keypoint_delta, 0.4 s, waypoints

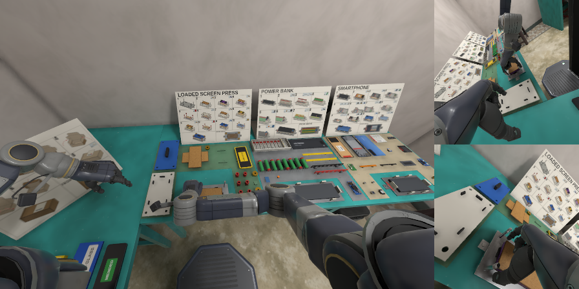R -113 634 245, 0 100 2, -8 -2 100, 54, tips 15 0 124, 15 94 125, 6 44 68, -10 41 60, -22 40 55. L -366 497 224, 1 100 0, -97 1 -26, 54, tips 15 0 124, 15 -94 125, 6 -44 74, -10 -40 66, -21 -40 59. Base. Camera 666, 0 76 65, 100 0 0

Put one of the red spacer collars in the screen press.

R504447501503500504497501494t500504500i500495500m500499506r500499506l501499505 L500500500495500499504500501i500500500m500500499r500500499l500500500 B500500500
